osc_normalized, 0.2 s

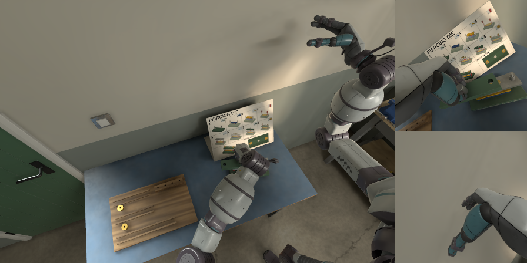R 623 -470 740, 93 35 0, 35 -93 5, 119, tips 21 -14 152, 30 130 154, 6 130 155. L 597 -145 189, -1 0 -100, -87 49 1, 13, tips 22 -41 153, 34 -76 155, 8 -73 154. Base. Camera 418 318 1156, 41 -37 -83, -71 -71 -3

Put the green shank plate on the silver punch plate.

[0.000, 0.000, 0.000, 0.000, 0.000, 0.000, -1.00, 0.000, 0.000, 0.000, 0.000, 0.000, 0.000, 0.000, 0.000, 0.000, -0.095, -0.219, 0.018, -0.008, 0.007, -0.025, 0.99, 0.000, 0.000, 0.000, 0.000, 0.000, 0.000, 0.000, 0.000, 0.000, 0.000, 0.000, 0.000]
